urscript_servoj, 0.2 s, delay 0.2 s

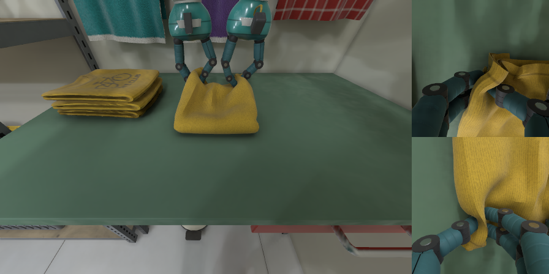R joints 93 35 -81 65 96 -79 -43, 563 -84 915, 0 5 -100, -3 100 5, 1, tips 0 -9 144, 12 10 146, -12 8 147. L joints 96 24 -85 53 -80 78 -43, 572 26 912, -1 -6 -100, 0 -100 6, 2, tips 0 15 144, 12 -4 147, -12 -4 147. Torso joints 483. Base. Head 0 42. Camera 192 0 1046, 74 0 -67, 0 -100 0
servoj([1.6159, 0.6060, -1.4193, 1.1362, 1.6682, -1.3874, -0.7493]) # right
rq_move(253) # right
set_thumb([0.000, -0.009, 0.144]) # right
set_index([0.012, 0.010, 0.146]) # right
set_middle([-0.012, 0.008, 0.147]) # right
servoj([1.6772, 0.4257, -1.4803, 0.9217, -1.3965, 1.3661, -0.7566]) # left
rq_move(252) # left
set_thumb([0.000, 0.015, 0.144]) # left
set_index([0.012, -0.004, 0.147]) # left
set_middle([-0.012, -0.004, 0.147]) # left
set_torso([0.483])
set_base([0.000, 0.000, 0.0000])
set_head([-0.0006, 0.7327])

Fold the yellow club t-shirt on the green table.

servoj([1.6317, 0.6418, -1.4018, 1.1968, 1.6784, -1.4066, -0.7203]) # right
rq_move(255) # right
set_thumb([0.000, 0.012, 0.133]) # right
set_index([0.012, -0.007, 0.139]) # right
set_middle([-0.012, -0.009, 0.138]) # right
servoj([1.7011, 0.4671, -1.4697, 0.9935, -1.3855, 1.3862, -0.7185]) # left
rq_move(255) # left
set_thumb([0.000, -0.006, 0.134]) # left
set_index([0.012, 0.014, 0.138]) # left
set_middle([-0.012, 0.013, 0.137]) # left
set_base([0.000, 0.000, -0.0002])
set_head([-0.0025, 0.7334])
